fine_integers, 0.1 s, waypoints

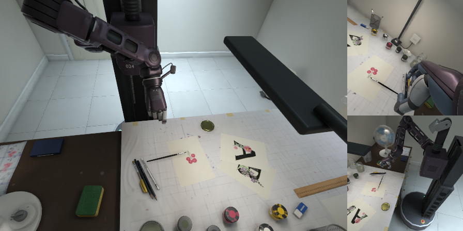R 420 75 195, -1 12 -99, 100 3 -1, 24, tips 13 13 91, 13 63 92, 5 36 63, -9 34 55, -18 33 50. Camera 816 5 650, -65 18 -74, 19 98 8
42033,7515,19537,-21273,-21896,-1171,2449,1329,1285,9099,1341,6339,9164,474,3649,6259,-850,3410,5544,-1756,3257,4975

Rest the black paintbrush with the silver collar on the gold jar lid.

44263,8553,14132,-20717,-21698,-1757,1525,1429,2185,9099,1341,6239,9164,473,3648,6249,-857,3426,5534,-1727,3252,4959
